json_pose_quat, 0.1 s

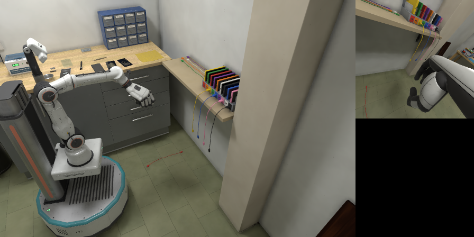R 537 161 801, 12 11 -99, 87 -49 5, 14, tips 24 41 155, 25 92 157, 9 62 105, -14 57 93, -31 55 84. Base. Camera 525 -1197 1728, 13 78 -61, 98 -18 -1
{"arm": {"position": [0.537, 0.161, 0.801], "rotation": [0.017, -0.859, -0.506, -0.078], "gripper": 0.014, "thumb": [0.024, 0.041, 0.155], "index": [0.025, 0.092, 0.157], "middle": [0.009, 0.062, 0.105], "ring": [-0.014, 0.057, 0.093], "little": [-0.031, 0.055, 0.084]}, "base": [0.000, 0.000, 0.000]}

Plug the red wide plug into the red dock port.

{"arm": {"position": [0.537, 0.160, 0.780], "thumb": [0.025, 0.041, 0.154], "index": [0.025, 0.091, 0.156], "little": [-0.030, 0.056, 0.084]}}
